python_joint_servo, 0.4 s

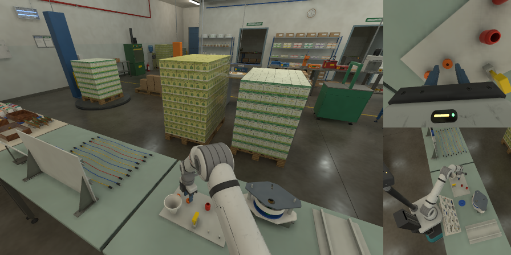R joints -26 58 81 0 41 -106, 625 279 53, 0 0 -100, -73 -68 0, 40. Torso joints 599. Base. Camera 14 164 838, 87 14 -48, 15 -99 0
arm.servo_j([-0.460, 1.008, 1.420, -0.002, 0.713, -1.857])
arm.gripper.move(0.040)
torso.move(0.599)
base.move(0.000, 0.000, 0.000)

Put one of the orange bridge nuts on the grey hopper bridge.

arm.servo_j([-0.458, 1.018, 1.420, -0.001, 0.701, -1.859])
base.move(0.000, 0.000, -0.001)
